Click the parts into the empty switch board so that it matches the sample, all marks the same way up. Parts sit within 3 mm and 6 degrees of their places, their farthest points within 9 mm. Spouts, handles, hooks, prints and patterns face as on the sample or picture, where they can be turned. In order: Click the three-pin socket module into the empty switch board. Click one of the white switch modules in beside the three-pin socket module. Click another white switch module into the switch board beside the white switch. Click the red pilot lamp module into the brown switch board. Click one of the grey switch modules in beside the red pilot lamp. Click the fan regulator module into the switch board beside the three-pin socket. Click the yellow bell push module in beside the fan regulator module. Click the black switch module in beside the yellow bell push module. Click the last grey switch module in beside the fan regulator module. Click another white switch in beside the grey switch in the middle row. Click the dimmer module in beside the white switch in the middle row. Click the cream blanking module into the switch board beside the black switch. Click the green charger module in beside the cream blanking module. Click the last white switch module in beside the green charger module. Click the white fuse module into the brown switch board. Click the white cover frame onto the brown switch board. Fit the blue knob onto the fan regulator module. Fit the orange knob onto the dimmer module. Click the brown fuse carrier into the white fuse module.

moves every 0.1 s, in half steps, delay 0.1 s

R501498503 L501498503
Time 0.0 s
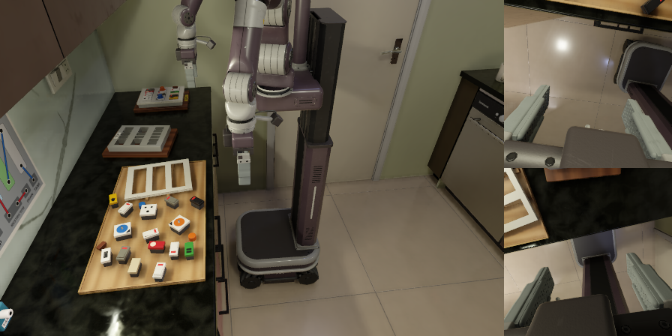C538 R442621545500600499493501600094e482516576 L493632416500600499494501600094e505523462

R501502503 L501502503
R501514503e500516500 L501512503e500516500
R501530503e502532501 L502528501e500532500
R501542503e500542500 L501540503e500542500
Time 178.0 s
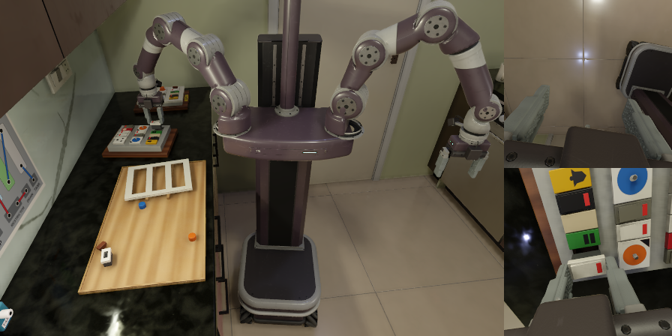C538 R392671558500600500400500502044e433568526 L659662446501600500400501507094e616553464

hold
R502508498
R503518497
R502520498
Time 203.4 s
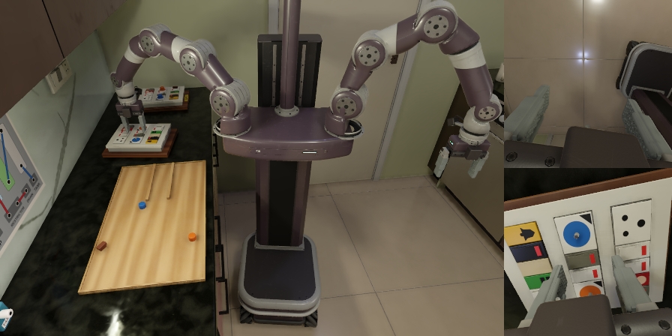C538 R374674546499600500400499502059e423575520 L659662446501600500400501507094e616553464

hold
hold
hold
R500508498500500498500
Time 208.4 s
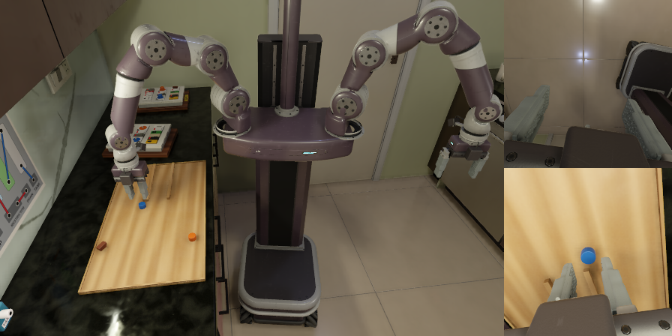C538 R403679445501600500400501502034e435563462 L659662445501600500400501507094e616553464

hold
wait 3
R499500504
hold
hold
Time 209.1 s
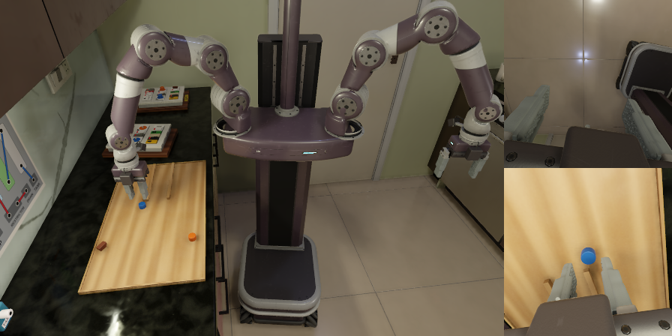C538 R403679445500600500400500502034e434563463 L659662445501600500400501507094e616553464

hold
R500510502
R501522504
R502532502
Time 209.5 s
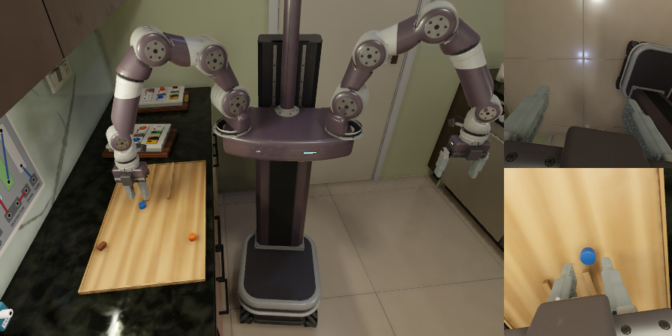C538 R403681446501600500400501502034e434563462 L659662445501600500400501507094e616553464

R500536500
R500534500
R502528502
R502516502
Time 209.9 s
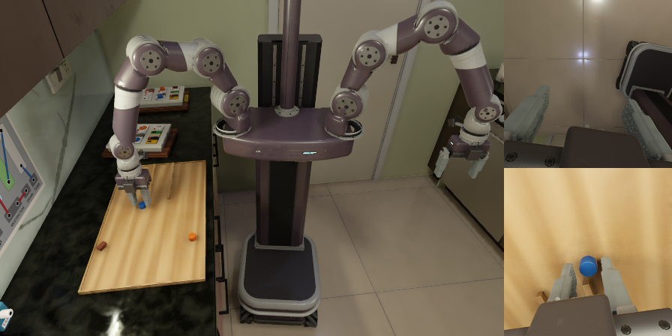C538 R403689446501600500400501502034e430570460 L659662445501600500400501507094e616553464

R500506500
hold
hold
R500498502500500500466
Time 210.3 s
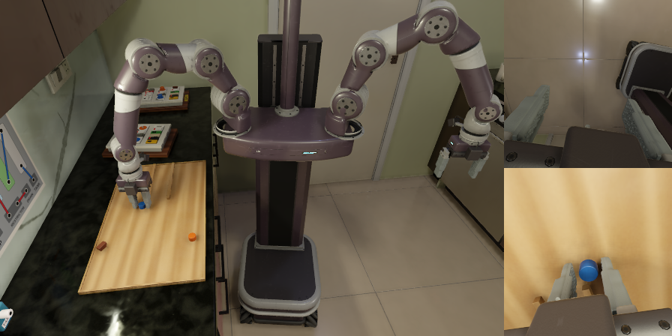C538 R403690446500600500400500502034e430570460 L659662445501600500400501507094e616553464

hold
hold
hold
R500496500
R500480500
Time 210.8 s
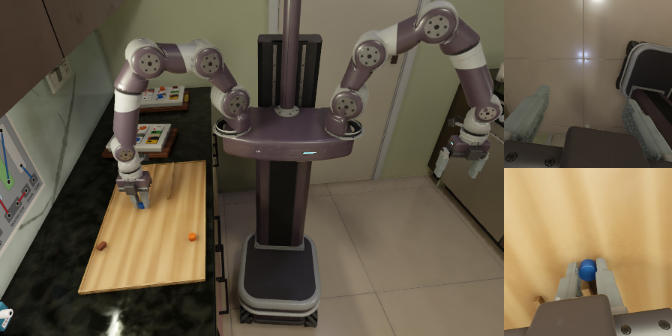C538 R403690446501600500400501502023e430570460 L659662445501600500400501507094e616553464

R500460502
R498438510
R493424521
R485438552
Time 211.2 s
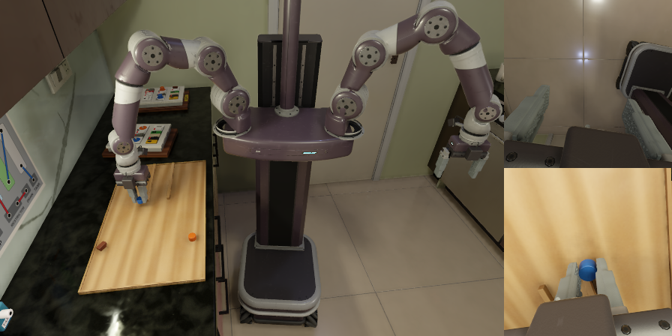C538 R403680447500600500400500502023e435561465 L659662445501600500400501507094e616553464

R476464583
R468486597
R468496601
R468500601
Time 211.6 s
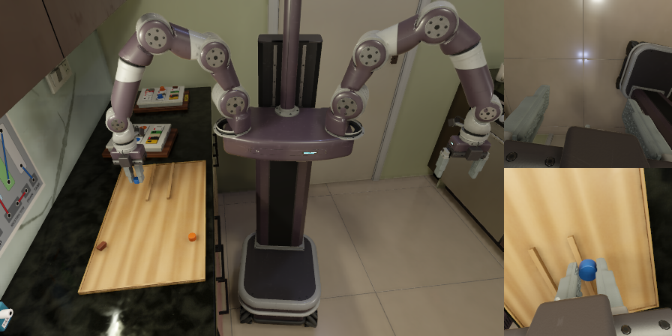C538 R398673462501600499400501502023e435558474 L659662445501600500400501507094e616553464

R467500601
R469500604
R469500604
R469500602
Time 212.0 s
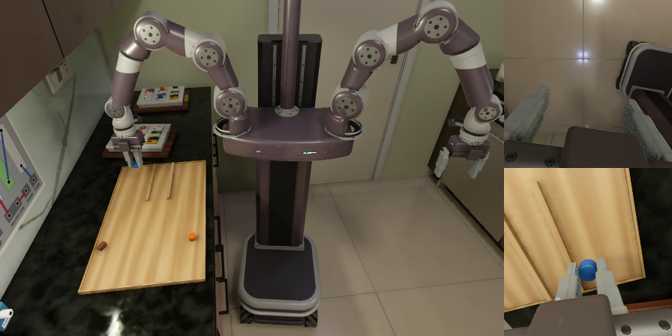C538 R391673487501600499400501502023e430560489 L659662445501600500400501507094e616553464

R467500601
R467500603
R467500603
R467500601
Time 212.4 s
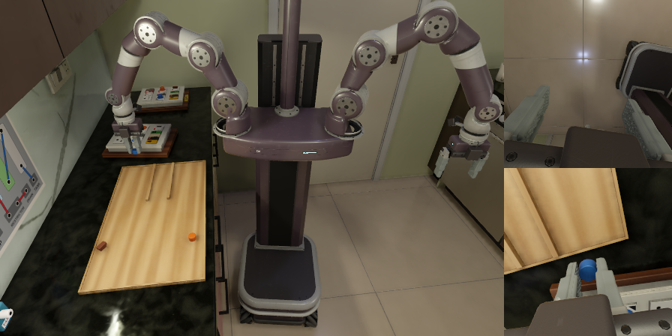C538 R384673506501600500400501502023e427562498 L659662445501600500400501507094e616553464

R470502600
R472502592
R477502579
R484504556
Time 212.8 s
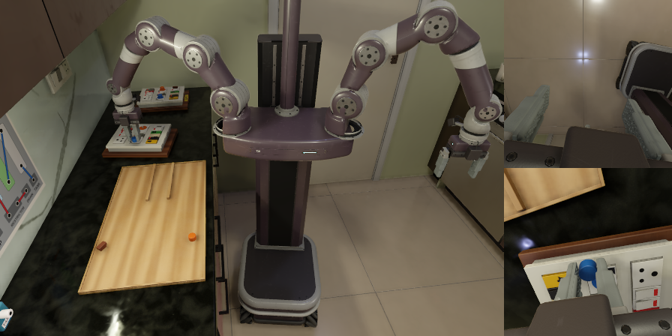C538 R377673529501600500400501502023e424569512 L658662446501600500400501507094e616553464

R491504533
R495502515
hold
hold
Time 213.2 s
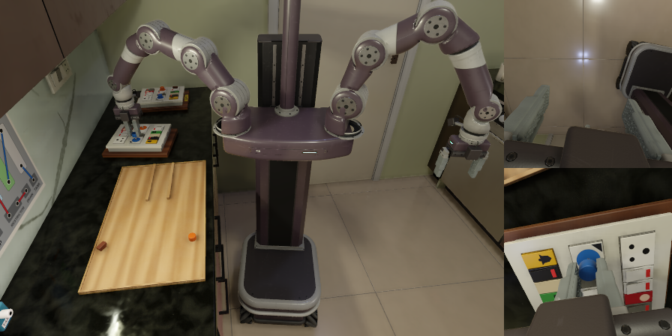C538 R375673536500600500400500502023e423571514 L658662446501600500400501507094e616553464

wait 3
R503500497
hold
R500498498
hold
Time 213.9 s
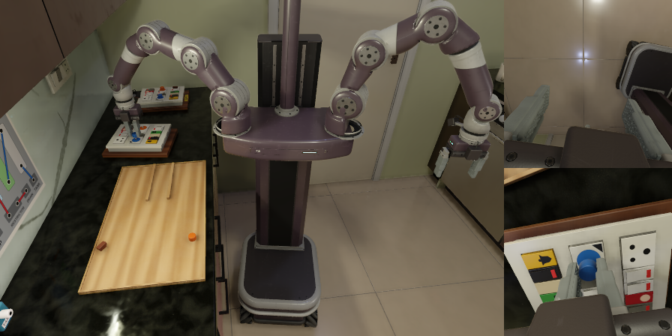C538 R375674536500600501400500502023e423571514 L658662445501600500400501507094e616553464

hold
R500506498
R500512498
R500514498
R500512498
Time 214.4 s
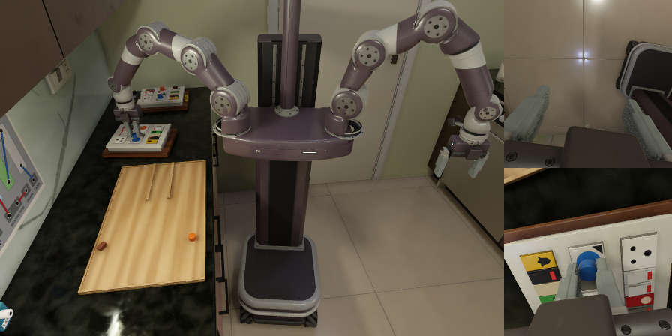C538 R375675535500600500400500502023e422572514 L659662445501600500400501507094e616553464

R500508500
hold
R500498498
hold
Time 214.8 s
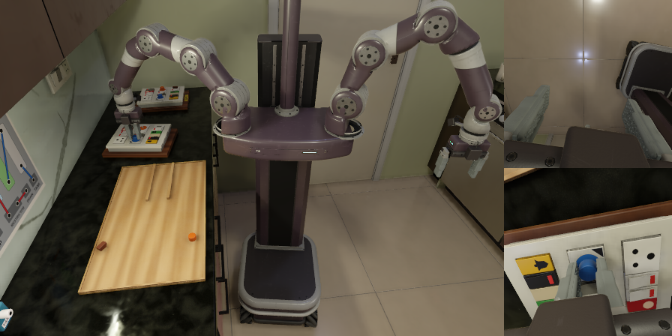C538 R375677536500600501400500502023e422574514 L658662445501600500400501507094e616553464

hold
hold
R500508498
R500518498
R500520498
